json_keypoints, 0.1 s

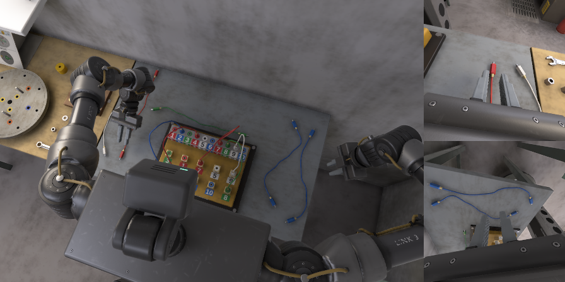R 412 -380 198, -13 28 -95, -91 -42 0, 21. L 314 409 57, -80 5 -60, 5 100 0, 21. Base. Camera 83 -101 1238, 27 13 -95, 31 -95 -4
{"right": {"points": [427.2, -413.0, 312.1, 430.8, -371.3, 197.8, 393.5, -388.6, 197.7]}, "left": {"points": [409.9, 403.2, 129.3, 315.5, 429.0, 56.9, 313.3, 388.2, 56.8]}, "base": [0.0, 0.0, 0.000]}

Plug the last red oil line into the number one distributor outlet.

{"right": {"points": [427.3, -413.3, 311.9, 430.8, -371.5, 197.6, 393.6, -388.8, 197.5]}, "left": {"points": [405.9, 404.1, 126.2, 311.5, 431.7, 53.8, 309.4, 385.8, 53.6]}, "base": [0.1, 0.0, -0.001]}
